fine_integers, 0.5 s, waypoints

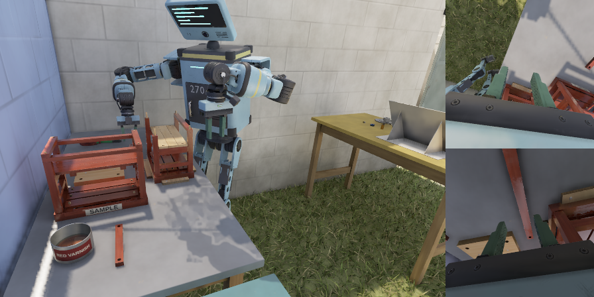R 391 -273 918, 17 20 -97, -79 62 -1, 49. L 529 340 1105, 0 1 -100, 90 -45 -1, 42. Base. Camera 1276 792 1402, -81 -45 -37, -50 86 4
39060,-27316,91804,-12690,26041,1507,4851,52906,33988,110545,-26637,-16502,-11,4191,0,0,0

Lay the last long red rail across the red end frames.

38230,-27103,83782,-12760,26006,1598,4851,52903,33982,110527,-26636,-16501,-6,4191,0,-10,3
